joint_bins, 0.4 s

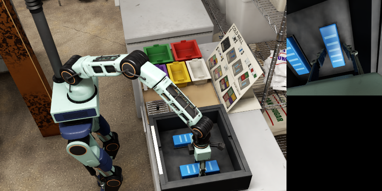R joints 34 62 -11 65 11 54 -46, 519 -406 52, 0 0 -100, 0 -100 0, 68. Torso joints 432. Base. Camera 289 -1151 1316, 2 70 -72, 99 -12 -9

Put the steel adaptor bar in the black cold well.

125 104 125 134 126 145 127 126 128 128 128 128
